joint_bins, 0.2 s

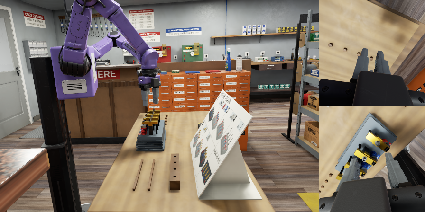R joints 166 17 1 131 -17 -45 88, 385 -268 232, 0 0 -100, -84 -54 0, 52. L joints 129 43 43 119 -51 -74 -104, 434 184 196, 0 0 -100, 7 100 0, 17. Torso joints 828. Base. Camera 231 -1293 474, 18 95 -25, 98 -20 -5

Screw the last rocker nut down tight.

131 144 107 113 124 114 111 163 128 128 128 128 128 128 128 46 128 128 128 128
